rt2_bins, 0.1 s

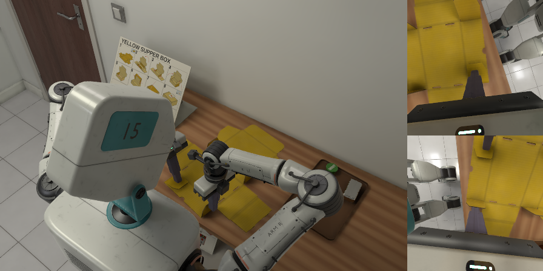R 346 -52 60, 1 2 -100, 97 -23 0, 0. L 394 130 19, -4 -24 -97, -98 22 -2, 0. Base. Camera -215 -386 1064, 58 38 -72, 56 -83 0

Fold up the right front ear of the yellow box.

0 130 139 122 142 125 128 255 128 128 128 128 128 128 255 128 128 128
